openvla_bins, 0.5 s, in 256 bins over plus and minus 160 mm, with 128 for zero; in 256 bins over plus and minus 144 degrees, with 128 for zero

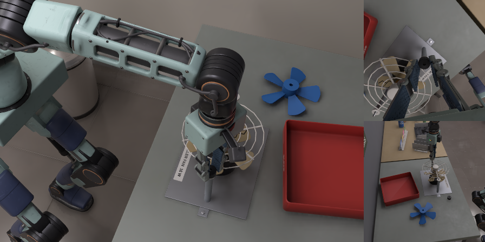R 58 93 999, -1 58 81, -77 51 -38, 24. Base. Camera 1018, 0 -58 -82

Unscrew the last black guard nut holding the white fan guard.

128 127 127 128 121 118 65 128 128 128
